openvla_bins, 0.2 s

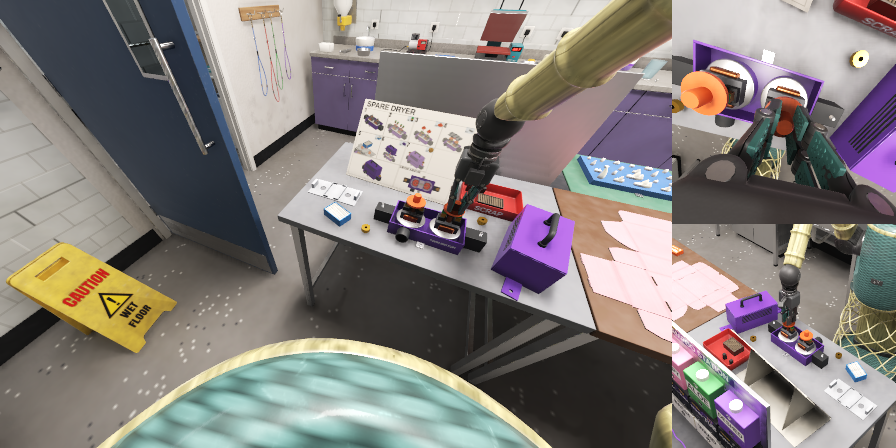R 346 -59 638, 0 70 72, 90 31 -30, 18. Base. Camera 1364, 0 -69 -73

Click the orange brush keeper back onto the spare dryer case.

128 131 131 128 128 128 18 128 128 128
